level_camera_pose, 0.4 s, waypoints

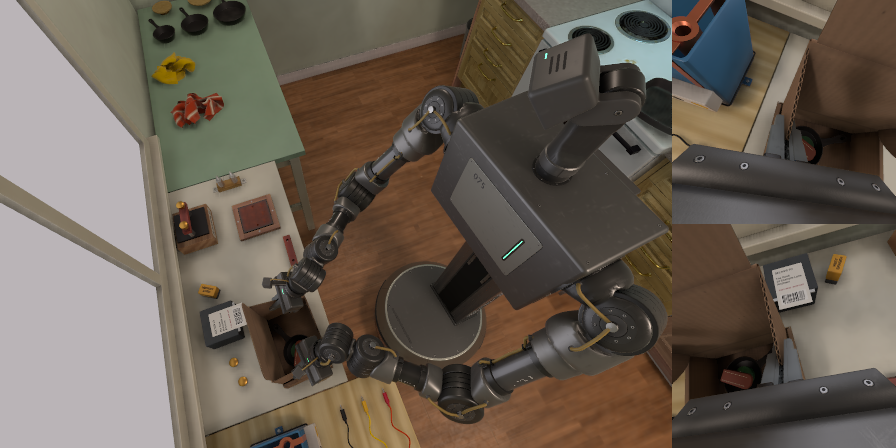R -239 1057 246, -60 77 -22, -34 0 94, 2. L -156 1057 55, -57 77 -28, -45 0 89, 2. Base. Camera 1220, -4 90 44, 100 4 0
R440764311440577478466500594002 L461764264443577472455500589002 B500500500

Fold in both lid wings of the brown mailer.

R443767312429565474467502594000 L464767265433566467455500589000
